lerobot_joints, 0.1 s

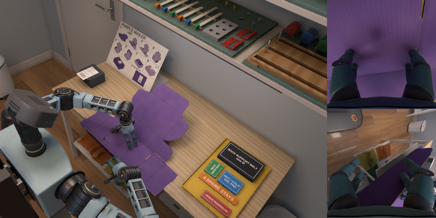R joints 38 72 -65 140 -105 46 159, 318 -81 813, 11 65 -75, 13 74 66, 90, tips 18 -53 131, 19 53 131, -19 53 131, -19 -53 131. L joints 71 18 -79 81 -109 91 141, 497 40 795, 1 0 -100, 18 98 0, 112, tips 19 66 131, 19 -66 131, -19 -67 131, -19 66 131. Torso joints 611. Base. Camera -108 -674 2031, 54 43 -73, 69 -72 8
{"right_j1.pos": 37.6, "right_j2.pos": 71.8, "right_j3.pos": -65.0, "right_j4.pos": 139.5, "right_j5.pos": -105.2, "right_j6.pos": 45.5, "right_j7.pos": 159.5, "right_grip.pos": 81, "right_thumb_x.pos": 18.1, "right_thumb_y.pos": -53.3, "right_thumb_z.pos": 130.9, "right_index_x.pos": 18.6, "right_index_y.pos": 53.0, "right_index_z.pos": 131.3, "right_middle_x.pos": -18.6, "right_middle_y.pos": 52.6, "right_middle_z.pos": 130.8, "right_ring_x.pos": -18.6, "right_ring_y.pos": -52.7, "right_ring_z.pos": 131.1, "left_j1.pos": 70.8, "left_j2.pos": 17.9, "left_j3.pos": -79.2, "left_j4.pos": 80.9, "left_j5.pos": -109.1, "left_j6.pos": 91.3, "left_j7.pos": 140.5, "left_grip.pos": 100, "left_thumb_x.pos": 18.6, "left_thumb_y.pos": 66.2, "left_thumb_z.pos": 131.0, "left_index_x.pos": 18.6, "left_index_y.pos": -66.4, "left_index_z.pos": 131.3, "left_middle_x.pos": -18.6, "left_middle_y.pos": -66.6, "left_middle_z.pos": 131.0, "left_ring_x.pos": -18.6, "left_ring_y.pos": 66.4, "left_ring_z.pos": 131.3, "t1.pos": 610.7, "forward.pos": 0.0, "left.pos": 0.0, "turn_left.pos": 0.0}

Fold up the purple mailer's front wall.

{"right_j1.pos": 46.9, "right_j2.pos": 61.7, "right_j3.pos": -63.6, "right_j4.pos": 137.2, "right_j5.pos": -107.7, "right_j6.pos": 67.6, "right_j7.pos": 170.8, "right_grip.pos": 81, "right_thumb_x.pos": 18.1, "right_thumb_y.pos": -53.4, "right_thumb_z.pos": 130.9, "right_index_x.pos": 18.6, "right_index_y.pos": 53.4, "right_index_z.pos": 131.0, "right_middle_x.pos": -18.6, "right_middle_y.pos": 56.0, "right_middle_z.pos": 130.1, "right_ring_x.pos": -18.6, "right_ring_y.pos": -53.4, "right_ring_z.pos": 131.5, "left_j1.pos": 70.1, "left_j2.pos": 17.6, "left_j3.pos": -79.7, "left_j4.pos": 80.2, "left_j5.pos": -109.3, "left_j6.pos": 90.5, "left_j7.pos": 140.1, "left_grip.pos": 91, "left_thumb_x.pos": 17.7, "left_thumb_y.pos": 62.0, "left_thumb_z.pos": 132.5, "left_index_x.pos": 18.6, "left_index_y.pos": -66.6, "left_index_z.pos": 131.3, "left_middle_x.pos": -18.6, "left_middle_y.pos": -64.6, "left_middle_z.pos": 132.0, "left_ring_x.pos": -18.6, "left_ring_y.pos": 63.0, "left_ring_z.pos": 132.3, "t1.pos": 609.8, "forward.pos": 0.0, "left.pos": 0.1, "turn_left.pos": 0.0}
